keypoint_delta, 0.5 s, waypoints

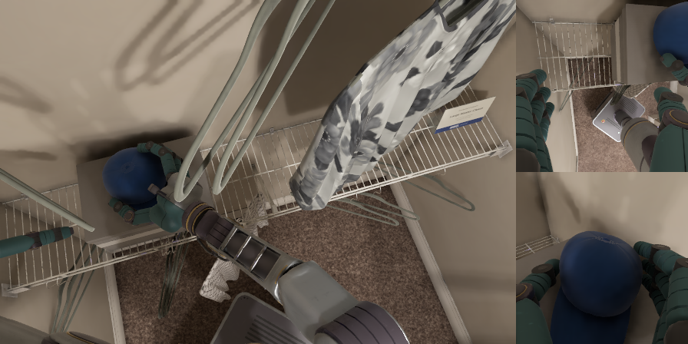R -346 1032 385, -76 32 56, 54 -15 83, 158, tips 0 -95 232, 37 71 234, 0 91 235, -37 95 235. L -598 968 179, 12 93 35, 96 -20 21, 202, tips 0 120 232, 37 -116 234, 0 -117 235, -37 -116 235. Camera 2308, 0 93 36, 100 1 0

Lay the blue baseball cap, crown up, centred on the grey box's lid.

R498513500509496511491501486t500505500i500494500m500498500r500499500 L500500500500500500500500500t500500500i500500500m500500500r500500500
